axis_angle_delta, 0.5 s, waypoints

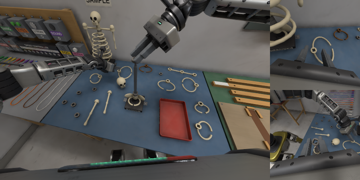R 383 -26 301, -19 74 -64, 97 25 0, 25. L 637 96 65, 61 -47 -64, -61 -79 0, 45. Base. Head -4 53. Camera 114 -5 472, 60 -4 -80, -6 -100 0

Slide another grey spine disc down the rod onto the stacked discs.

right position: 0.0 0.0 -8.2; gripper: 0.0
left position: 0.7 -0.4 -1.3; rotation: 0.06 -0.05 1.00 0.5
base: 0.0 0.0 0.0
head: 0.0 -0.1
